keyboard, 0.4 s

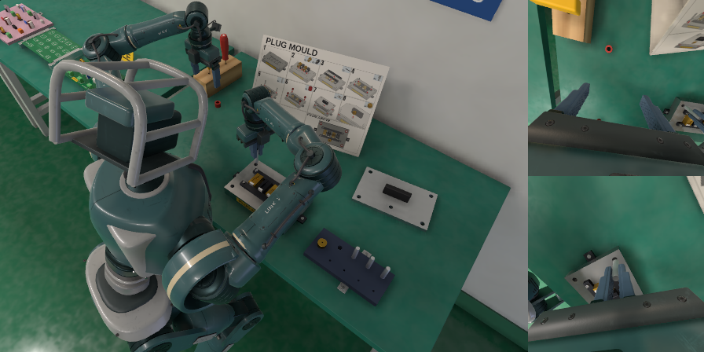R -5 855 756, 1 100 0, 81 0 59, 11. L -171 756 993, 2 100 1, 74 -1 -67, 90. Base. Camera 944, 2 79 61, 100 -2 0

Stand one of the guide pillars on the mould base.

R> a1 f3 s1 x11
